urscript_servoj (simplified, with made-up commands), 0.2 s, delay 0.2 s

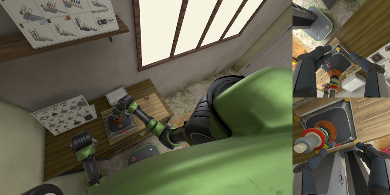R joints -27 2 107 30 -81 133, 440 24 1047, 0 0 -100, -23 -97 0, 72, tips 0 -45 145, 12 44 147, -12 44 147. L joints 1 -24 135 -24 -79 -142, 349 270 1073, 0 0 -100, 76 65 0, 46, tips 0 31 145, 12 -31 147, -12 -31 146. Torso joints 829. Base. Camera 94 -29 1820, 47 -23 -85, -43 -90 0
right: servoj([-0.4726, 0.0308, 1.8643, 0.5202, -1.4218, 2.3200])
right: rq_move(109)
right: set_thumb([0.000, -0.045, 0.145])
right: set_index([0.012, 0.044, 0.147])
right: set_middle([-0.012, 0.044, 0.147])
left: servoj([0.0193, -0.4250, 2.3499, -0.4258, -1.3702, -2.4870])
left: rq_move(163)
left: set_thumb([0.000, 0.031, 0.145])
left: set_index([0.012, -0.031, 0.147])
left: set_middle([-0.012, -0.031, 0.146])
set_torso([0.829])
set_base([0.000, 0.000, 0.0000])

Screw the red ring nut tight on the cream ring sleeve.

right: servoj([-0.4732, 0.1570, 1.7123, 0.6466, -1.5868, 2.0274])
right: rq_move(135)
right: set_thumb([0.000, -0.038, 0.145])
right: set_index([0.012, 0.039, 0.147])
right: set_middle([-0.012, 0.039, 0.147])
left: set_thumb([0.000, 0.032, 0.145])
set_base([0.000, 0.000, -0.0002])
